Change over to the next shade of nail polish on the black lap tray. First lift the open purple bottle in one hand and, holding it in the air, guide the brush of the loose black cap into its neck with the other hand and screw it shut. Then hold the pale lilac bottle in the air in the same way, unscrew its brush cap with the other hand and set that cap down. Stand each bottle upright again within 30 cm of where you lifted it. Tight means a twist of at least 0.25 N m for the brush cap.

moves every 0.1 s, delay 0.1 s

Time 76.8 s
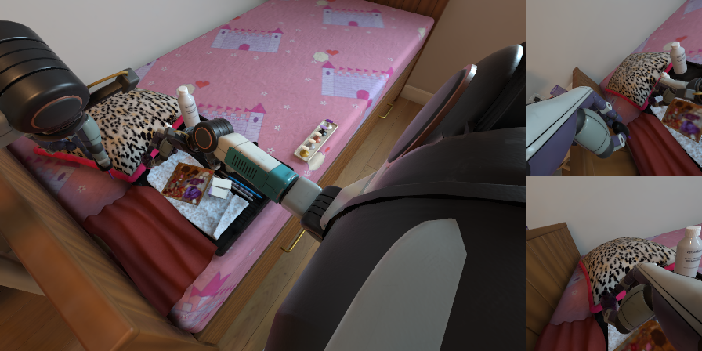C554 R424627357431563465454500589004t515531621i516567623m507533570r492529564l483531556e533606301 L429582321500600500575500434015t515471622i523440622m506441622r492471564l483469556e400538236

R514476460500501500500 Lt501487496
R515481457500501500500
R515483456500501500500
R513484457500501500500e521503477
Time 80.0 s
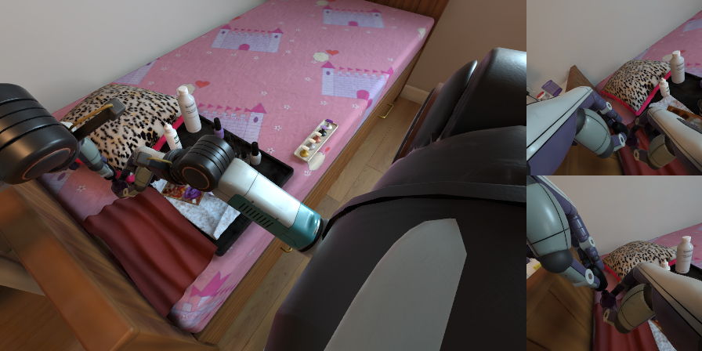C554 R429607321428560466458502591004t516531622i516567623m507533570r493529564l483531556e543610282 L427589320506599515575505434015t515471622i523440622m506441622r492471564l483469556e397546227

L500506499
L501503499500500499500
L501501500
L500500500
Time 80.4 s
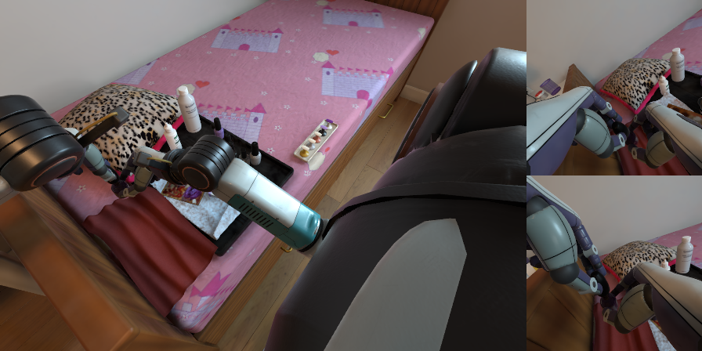C554 R429607321428560466458502591004t516531622i516567623m507533570r493529564l483531556e543610282 L427592320507599514575504434015t515471622i523440622m506441622r492471564l483469556e397548226

hold
hold
hold
hold
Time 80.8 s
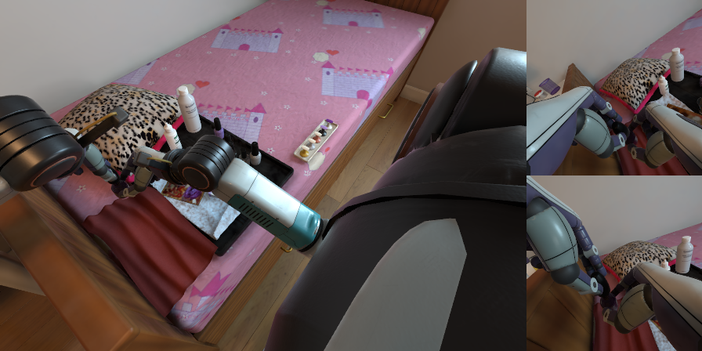C554 R429607321428560466458502591004t516531622i516567623m507533570r493529564l483531556e543610282 L427592320507599514575504434015t515471622i523440622m506441622r492471564l483469556e397548226

hold
L500500500
L500502500
L500503500
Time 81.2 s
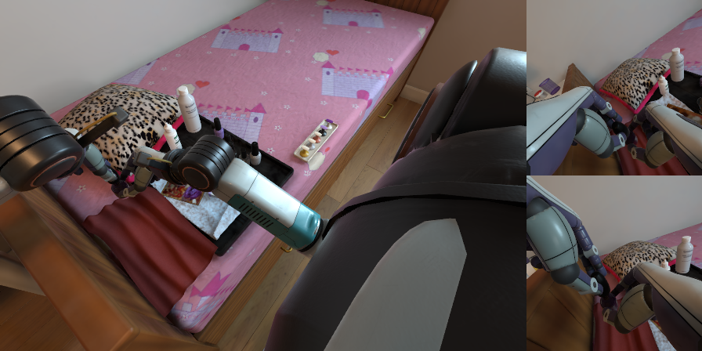C554 R429607321428560466458502591004t516531622i516567623m507533570r493529564l483531556e543610282 L427592320507599515575504434015t515471622i523440622m506441622r492471564l483469556e397548226

L500503500499500501500
L501504499
L501504500
L500504500
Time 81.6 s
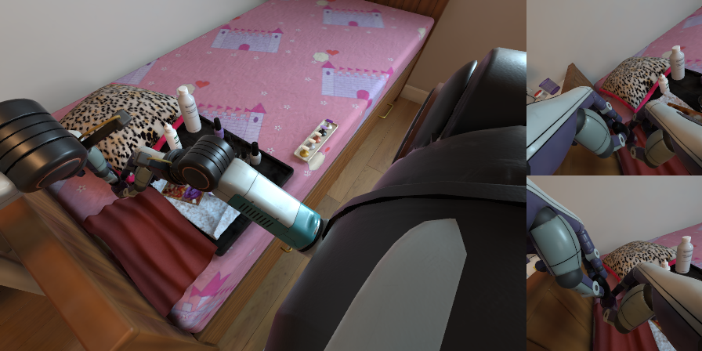C554 R429607321428560466458502591004t516531622i516567623m507533570r493529564l483531556e543610282 L427594320506599514575504434015t515471622i523440622m506441622r492471564l483469556e398548227

L500504500
L500503499
Rt502522492i503477494 Le499497500
hold
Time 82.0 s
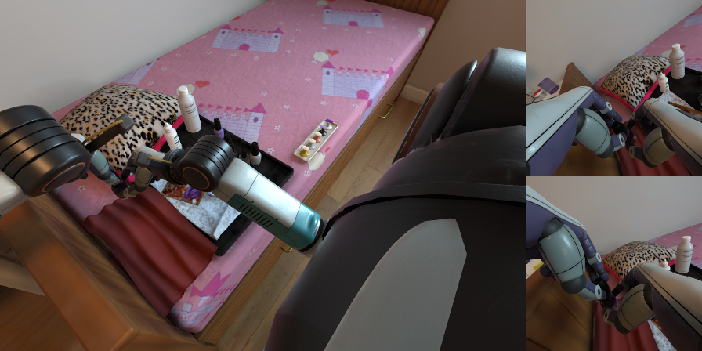C554 R429607321428560466458502591004t516530622i516567623m507533570r493529564l483531556e543610282 L426596320506599514575504434015t515471622i523440622m506442622r492471564l483469556e398549226

hold
hold
Rt503523491i502476493
hold
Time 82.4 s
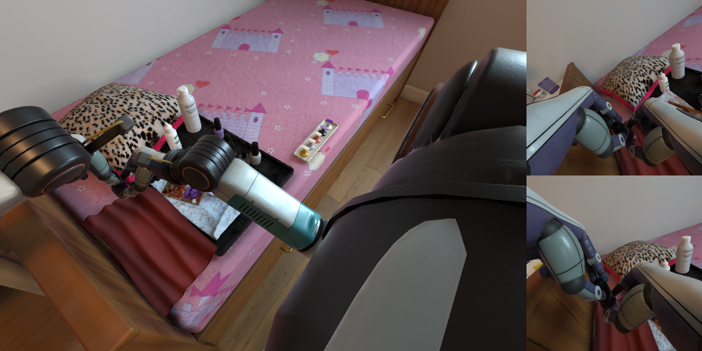C554 R429607321428560466458502591004t515531622i517567623m507533570r493529564l483531556e543610282 L426596320506599514575504434015t515471622i523440622m506442621r492471564l483469556e398548227

hold
hold
hold
hold
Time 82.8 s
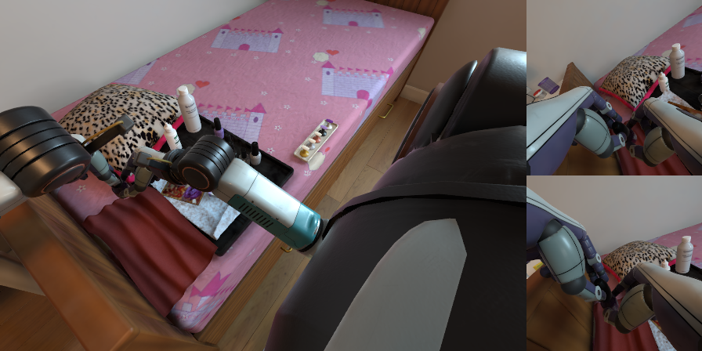C554 R429607321428560466458502591004t515531622i516567623m507533570r493529564l483531556e543610282 L426596320506599514575504434015t515471622i523440622m506442621r492471564l483469556e398548227

hold
hold
hold
hold
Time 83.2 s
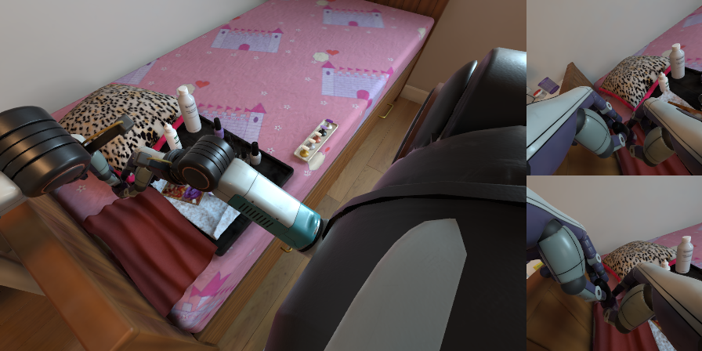C554 R429607321428560466458502591004t515531622i516567623m507533570r493529564l483531556e543610282 L426596320506599514575504434015t515471622i523440622m506442621r492471564l483469556e398548227

hold
hold
hold
hold
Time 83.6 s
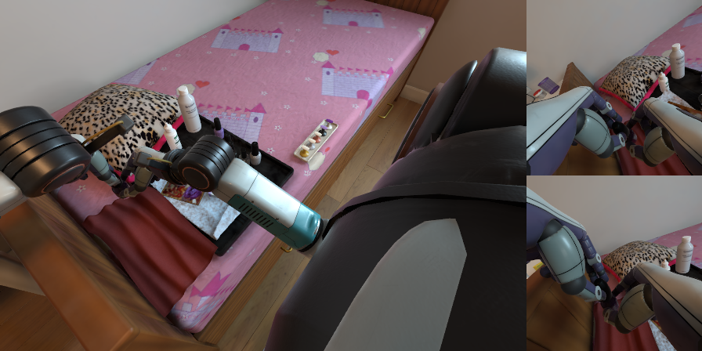C554 R429607321428560466458502591004t515531622i516567623m507533570r493529564l483531556e543610282 L426596320506599514575504434015t515471622i523440622m506442621r492471564l483469556e398548227

hold
hold
hold
hold
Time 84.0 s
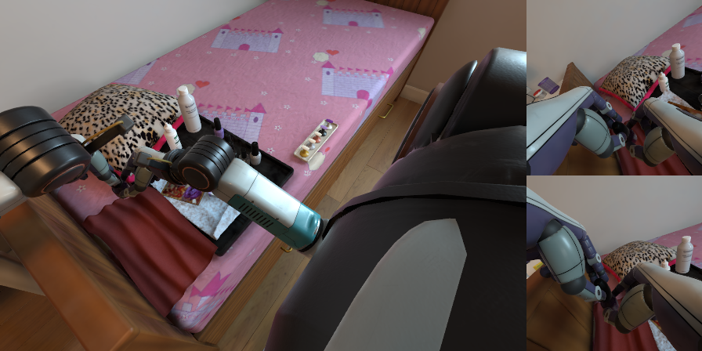C554 R429607321428560466458502591004t515531622i516567623m507533570r493529564l483531556e543610282 L426596320506599514575504434015t515471622i523440622m506442621r492471564l483469556e398548227

hold
hold
hold
hold
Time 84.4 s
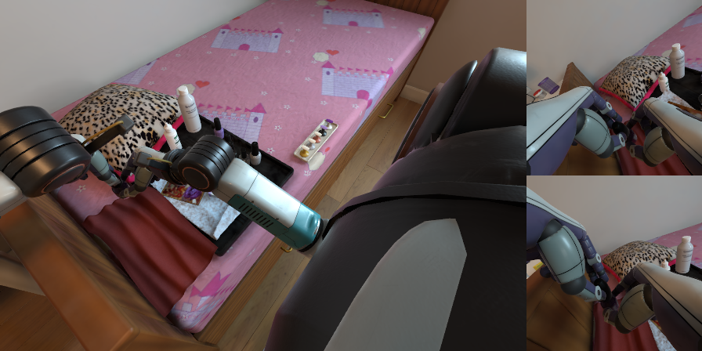C554 R429607321428560466458502591004t515531622i516567623m507533570r493529564l483531556e543610282 L426596320506599514575504434015t515471622i523440622m506442621r492471564l483469556e398548227

hold
hold
hold
L500500501500516500500
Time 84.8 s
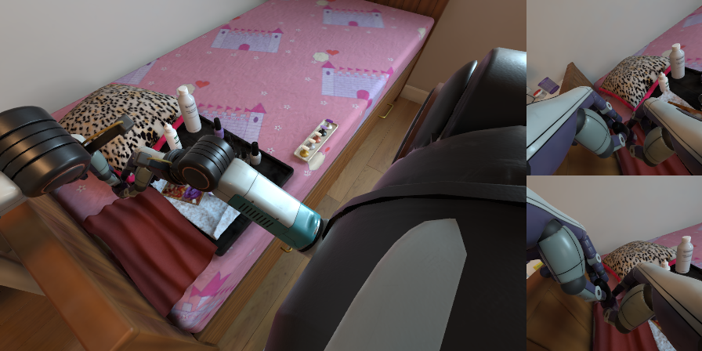C554 R429607321428560466458502591004t515531622i516567623m507533570r493529564l483531556e543610282 L426596320506599514575504434015t515471622i523440622m506442621r492471564l483469556e398548227

L500500501500532500500
L499500500500537500500t500486496i500505499m500506498e488488478
L500500501501538500500t500484495i500506499m500507498
L500501502500538500500t500483494m500508497
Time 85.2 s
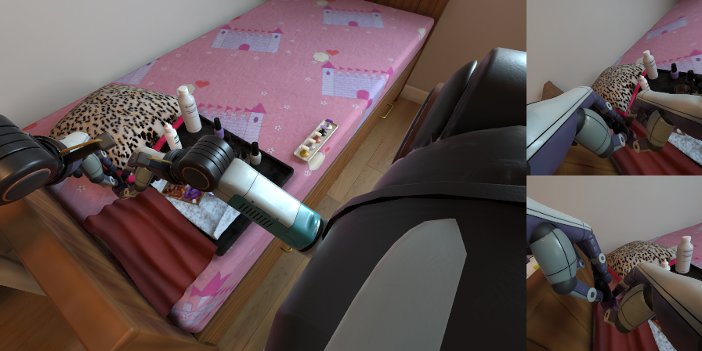C554 R429607321428560466458502591004t515531622i516567623m507533570r493529564l483531556e543610282 L427596321510599510546504411015t516471622i523440622m506442621r492471564l483469556e394545220

L500501501500537500500t500482493i499507498e496483498
L501500501501534500500t500482494m499508496e498483503
L500499501501532500500
L500500502500532500500
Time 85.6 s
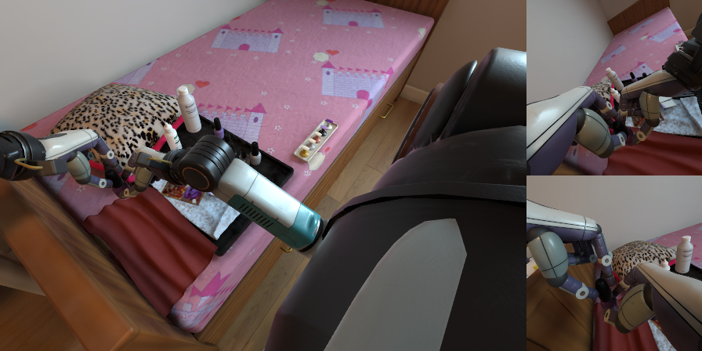C554 R429607321428560466458502591004t515531622i515567623m507533570r493529564l483531556e543610282 L427596321513599503492504400014t516470622i524440622m506442622r492471564l483469556e392538218

L501501502500534500500
L502500501500535500500
L502500500500537500500
L502501501500538500500
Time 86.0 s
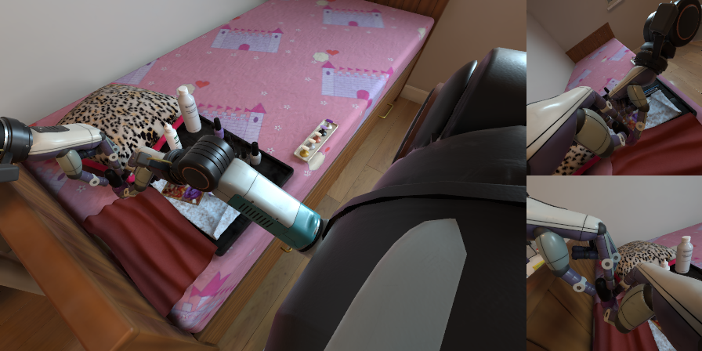C554 R429607321428560466459502591004t515531622i515567623m507533570r493529564l483531556e543610282 L427596321513599496444504417014t516470622i524440622m506442622r492471564l483469556e395543224

L503501501500538500500
L503500500500538501500e525496541
L503501500500539501500
L503501500500539501500e536489545
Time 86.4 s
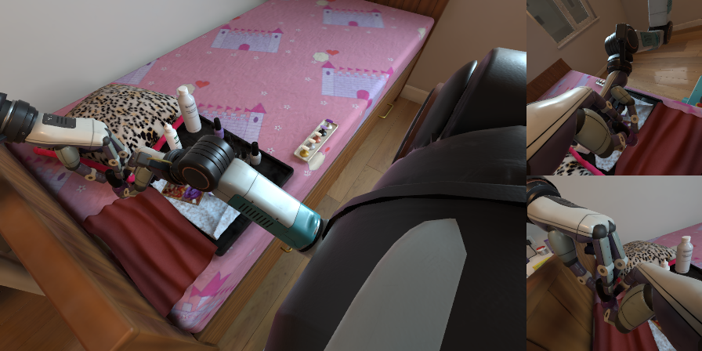C554 R429607321428560466459502591004t515531622i515567623m507533570r493529564l483531556e543610282 L428596321509599490408505461014t516470622i524440622m506442622r492471564l483469556e405544240

L503501499499538501500
L502500499499532501500
L502500499499518501500
hold
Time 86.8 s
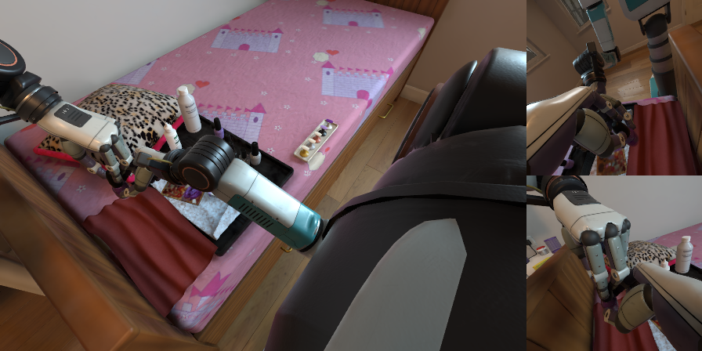C554 R429607321428560466459502591004t515531622i515567623m507533570r493529564l483531556e543610282 L428596321503599487401504514014t516470622i524440622m506442622r492471564l483469556e421540258

hold
hold
L501501499500499501500t499490497i499504499m500505498r500500499
L500501499t500498500i500501500m500501500r500500499
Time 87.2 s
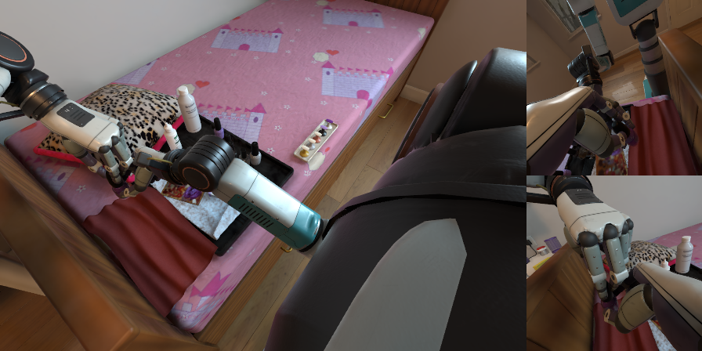C554 R429607321428560466458502591004t515531622i515567623m507533570r493529564l483531556e543610282 L428596321501599487402504519014t516470622i524440622m506442622r492471564l483469556e423540260

L500501499500499500500t500501500i500499500m500499500r499500500
L500501500500496500500r499500500
L499501499500483500500t500501500i500499500m500499500r500500499
L499501498501469500500i500499500m500499500r500500499e458506461
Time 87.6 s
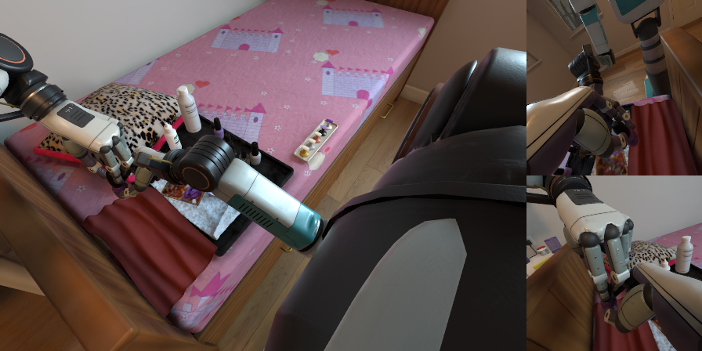C554 R429607321428560466458502591004t514531622i515567623m507533570r493529564l483531556e543610282 L428596321502599487401504516018t516472622i525438623m506441622r491471565l483469557e421540258

L498500498502463501500t500504500i500496500m500496500
L499499498502462501500i500494500m500492500r500500503l500499504
L500500498503462501500t499503499l500500508e468502455
L500500498503462501500t499500499i499497500m500495500r500498509l500500510
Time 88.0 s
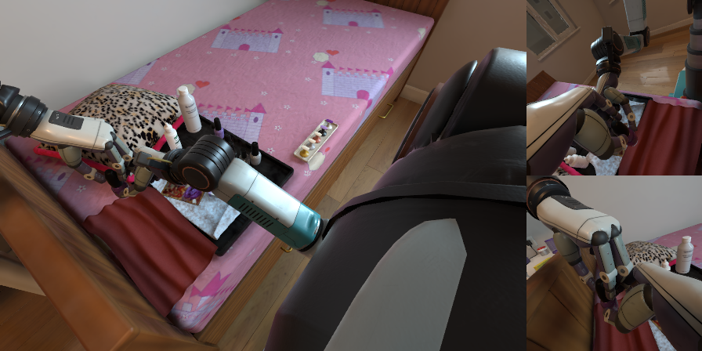C554 R429607321428560466458502591004t515531622i516567623m507533570r493529564l483531556e543610282 L428597321505599491406502465024t516475622i525434623m506437622r492471565l482469557e405543241

L500499498502462501500t499498500m501497501l500500505
R501500500 L500500499502463501500r500499505l501500505e483486471
L500499499502465501500r500499503l500499504
L500499498501468501500r500499503
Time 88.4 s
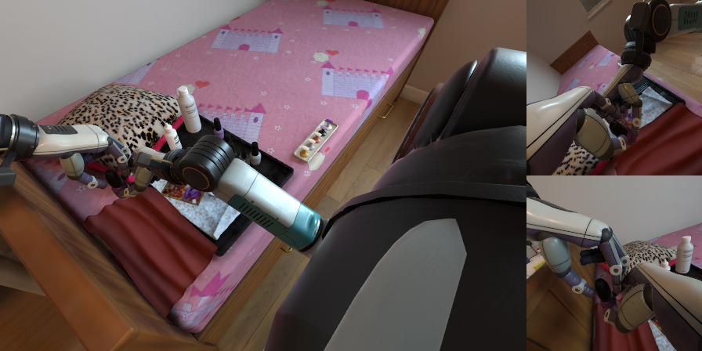C554 R429607321428560466458502591004t515531622i516567623m507533570r493529564l483531556e543610282 L428597321506600498440502420028t515474622i524431623m506431623r492470574l482469565e395540225

L501500499500469501500r499499503e495490491
L501501499500469501500l500499502e498510492
L501501499500468501500l500499502e501520496
L499499500500465502500
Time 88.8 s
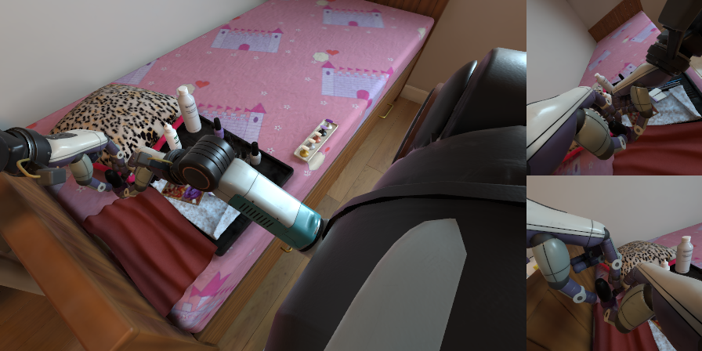C554 R429607321428560466458502591004t515531622i516567623m507533570r493529564l483531556e543610282 L428597320505600501484502401028t515474622i524431623m507431623r491469578l482468569e392536220

L500499501500463502500
L500500500499462502500
L500500500499462502500
L501501500499462501500e515507528
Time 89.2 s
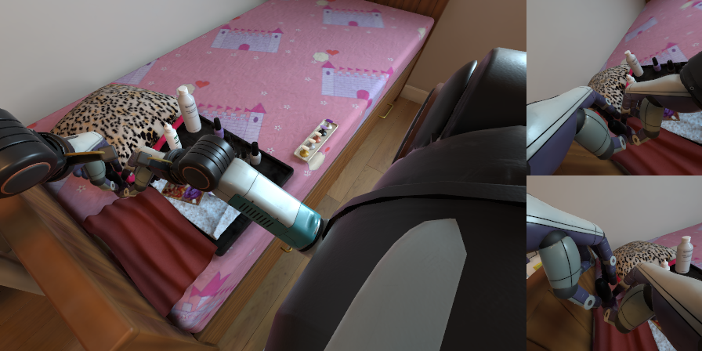C554 R429607321428560466458502591004t515531622i516567623m507533570r493529564l483531556e543610282 L427597320502600502538501408028t515474622i524431623m507431623r491468578l482468570e395542224

L500500500498467501500
L500500500498481501500
hold
L500500499
